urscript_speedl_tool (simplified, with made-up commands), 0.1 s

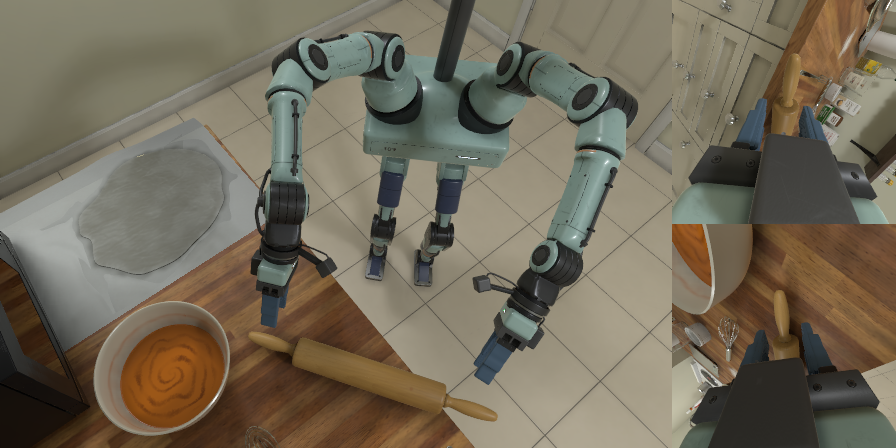R -108 863 334, -14 87 -48, 20 50 84, 46. L 269 886 234, -48 61 -63, -26 -78 -57, 46. Camera 955, 1 86 51, 100 -1 0

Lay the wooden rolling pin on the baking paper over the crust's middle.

right: speedl(in_tool([0.001, -0.002, 0.020, 0.05, 0.02, 0.10]), a=5)
right: rq_move(130)
left: speedl(in_tool([0.003, 0.004, 0.023, -0.07, 0.05, -0.11]), a=5)
left: rq_move(131)
